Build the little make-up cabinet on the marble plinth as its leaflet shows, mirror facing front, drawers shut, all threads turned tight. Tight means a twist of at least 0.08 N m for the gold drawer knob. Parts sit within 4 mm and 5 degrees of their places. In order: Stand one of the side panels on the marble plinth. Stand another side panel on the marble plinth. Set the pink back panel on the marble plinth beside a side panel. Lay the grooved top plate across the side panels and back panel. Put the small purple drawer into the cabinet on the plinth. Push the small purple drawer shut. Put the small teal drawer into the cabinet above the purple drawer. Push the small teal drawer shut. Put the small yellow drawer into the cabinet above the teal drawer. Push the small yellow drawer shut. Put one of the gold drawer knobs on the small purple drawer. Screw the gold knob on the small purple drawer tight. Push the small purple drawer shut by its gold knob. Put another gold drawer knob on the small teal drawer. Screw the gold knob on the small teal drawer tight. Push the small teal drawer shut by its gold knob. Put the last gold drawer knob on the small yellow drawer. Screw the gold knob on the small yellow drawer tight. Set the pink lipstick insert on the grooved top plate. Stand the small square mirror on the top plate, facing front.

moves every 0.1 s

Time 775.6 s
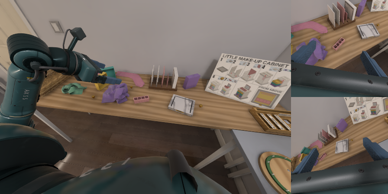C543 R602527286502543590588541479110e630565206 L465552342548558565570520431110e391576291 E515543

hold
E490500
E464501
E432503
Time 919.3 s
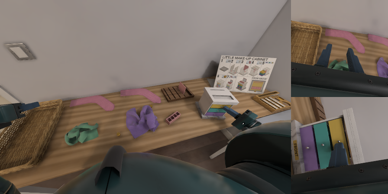C544 R621619347448502585500400502000e603601244 L386574315486556582599500517038e413609238 E485544

R498500479
R494497466501499498500e496498468
R489491459501497496510
R478481460501493490508
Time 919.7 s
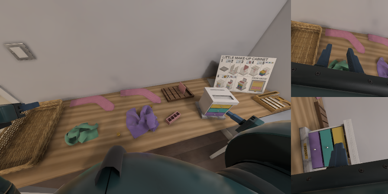C544 R618617334447503585497400501000e601600232 L386574315486556582599500517038e413609238 E485544

R465474465503489484511
R453475476506483479500
R448483487508479476505
R453492499508479477500e511492502
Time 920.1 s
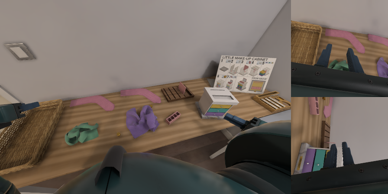C544 R601608324432514572470405490014e600596220 L386574315486556582598500517038e413609238 E485544

R461500506508480480506
R460504511510479480500
R456506514512476478505
R454506514513473477500
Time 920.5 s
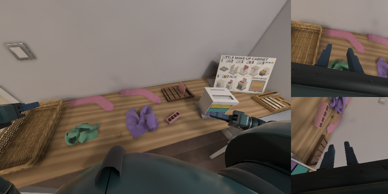C544 R583609327419529551450422464025e606595228 L386574315486556582598500517038e413609238 E485544

R456506513514473478503
R461506512514475481500
R466505510513477484506
R464505511514474483500
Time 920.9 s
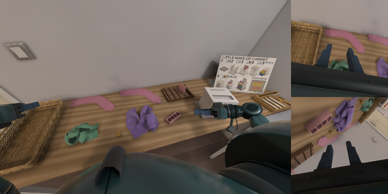C544 R566611332414545526451447431034e611593244 L386574315486556582598500517038e413609238 E485544

R461506513516471482503
R465507513515473484500
R470507512514476486500
R470510516514474485500
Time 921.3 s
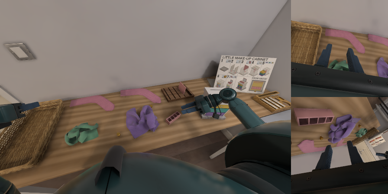C544 R551614338421561504476475406037e613590263 L386574315486556582598500517038e413609238 E485544

R467514522516470483504
R465518527516467481500
R465520529516467481500
R465520532516467481500
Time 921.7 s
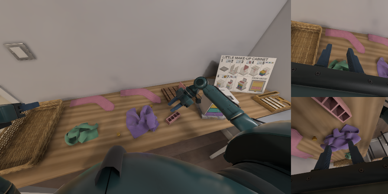C544 R537621348442581487520498402041e602588289 L386574315485556582598500517038e413609238 E485544

R465521533517466481500
R464521534517466480500
R465520534517466480503
R466519534516467481500
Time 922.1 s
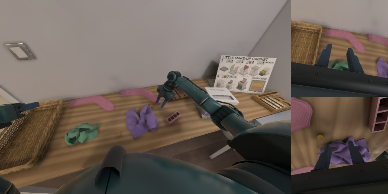C544 R523630363476596486567506426043e580584309 L386574315485556582598500517038e413609238 E485544

R468517532515469483500
R475513525512476487500
R482509518509484491500
R491505509505493496500
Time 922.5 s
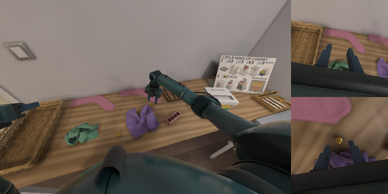C544 R513635374499600498590500456044e562579317 L386574315486556582598500517038e413609238 E485544

R496502502502498499500
hold
hold
hold
hold
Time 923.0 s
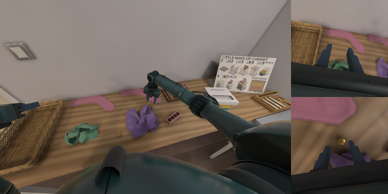C544 R512635375500600500591500458044e561579317 L386574315486556582599500517038e413609238 E485544

R501506498500499500500
R501512496
R502517496500499500500
R502519497
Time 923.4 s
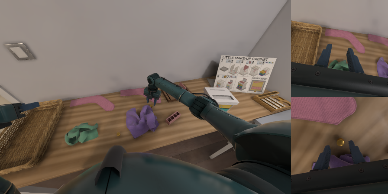C544 R512640373500600500591500459044e561580316 L386574315486556582599500517038e413609238 E485544

R501517498
R500513499
R500507500
hold
